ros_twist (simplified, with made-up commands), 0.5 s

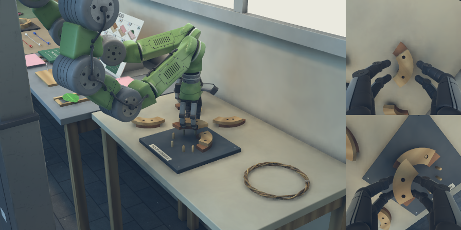R 446 -144 75, -1 0 -100, -77 -63 0, 35, tips 18 -25 146, 18 26 146, -18 25 146, -18 -26 146. L 608 72 52, 0 0 -100, 96 27 0, 55, tips 18 36 147, 18 -35 147, -18 -35 147, -18 35 147. Base. Camera -390 -1194 721, 53 73 -42, 81 -59 -2

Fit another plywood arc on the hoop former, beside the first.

right_twist: {linear: {x: 0.008, y: 0.022, z: -0.017}, angular: {x: 0.00, y: -0.01, z: 0.25}}
right_gripper: {position: 0.020}
right_thumb: {thumb_x: 0.000, thumb_y: 0.000, thumb_z: 0.000}
right_index: {index_x: 0.000, index_y: 0.000, index_z: 0.000}
right_middle: {middle_x: 0.000, middle_y: 0.000, middle_z: 0.000}
right_ring: {ring_x: 0.000, ring_y: 0.000, ring_z: 0.000}
left_twist: {linear: {x: 0.000, y: 0.000, z: 0.000}, angular: {x: 0.00, y: 0.00, z: 0.00}}
left_gripper: {position: 0.055}
left_thumb: {thumb_x: 0.000, thumb_y: 0.000, thumb_z: 0.000}
left_index: {index_x: 0.000, index_y: 0.000, index_z: 0.000}
left_middle: {middle_x: 0.000, middle_y: 0.000, middle_z: 0.000}
left_ring: {ring_x: 0.000, ring_y: 0.000, ring_z: 0.000}
cmd_vel: {linear: {x: 0.000, y: 0.000}, angular: {z: 0.000}}
